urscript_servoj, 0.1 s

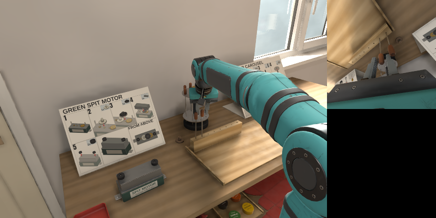R joints 10 -9 106 -3 67 12, 615 -112 198, 27 -10 -96, 36 93 0, 27. Base. Camera -115 295 651, 85 -27 -46, -34 -94 -8
servoj([0.1783, -0.1590, 1.8486, -0.0568, 1.1633, 0.2066])
rq_move(193)
set_base([0.000, 0.000, 0.0000])

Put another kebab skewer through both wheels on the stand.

rq_move(255)
